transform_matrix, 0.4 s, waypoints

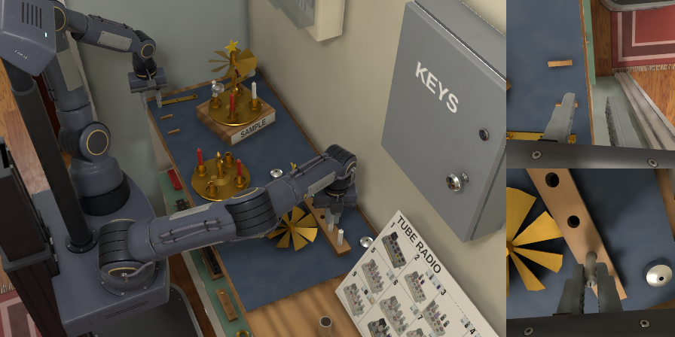R 611 -223 82, -1 0 -100, 94 -35 -1, 12. L 295 381 136, 0 -1 -100, -99 17 0, 32. Base. Camera 34 -1103 1386, 26 64 -73, 92 -40 -3
right matrix: 0.349 0.937 -0.008 0.611 0.937 -0.349 0.002 -0.223 -0.001 -0.009 -1.000 0.082; gripper: 0.012
left matrix: -0.168 -0.986 -0.002 0.295 -0.986 0.168 -0.006 0.381 0.006 0.001 -1.000 0.136; gripper: 0.032
base: 0.000 0.000 0.000

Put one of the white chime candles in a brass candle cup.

right matrix: 0.349 0.937 -0.007 0.608 0.937 -0.349 0.003 -0.220 0.000 -0.008 -1.000 0.111; gripper: 0.007
left matrix: -0.168 -0.986 -0.001 0.295 -0.986 0.168 -0.006 0.381 0.006 0.000 -1.000 0.136
